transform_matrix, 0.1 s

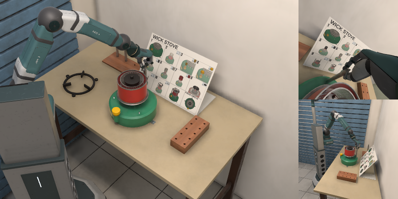R 251 -562 234, 1 -4 -100, 30 -95 4, 0, tips 8 36 125, 23 56 126, 7 45 70. Base. Camera -1178 -327 1427, 70 -13 -70, -18 -98 0
matrix: 0.953 0.303 0.007 0.251 0.303 -0.952 -0.036 -0.562 -0.004 0.036 -0.999 0.234; gripper: 0.000; thumb: 0.008 0.036 0.125; index: 0.023 0.056 0.126; middle: 0.007 0.045 0.070
base: 0.000 0.000 0.000

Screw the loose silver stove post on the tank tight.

matrix: 0.953 0.303 0.007 0.251 0.303 -0.952 -0.035 -0.562 -0.004 0.036 -0.999 0.234; thumb: 0.019 0.047 0.120; index: 0.020 0.046 0.122; middle: 0.007 0.045 0.069
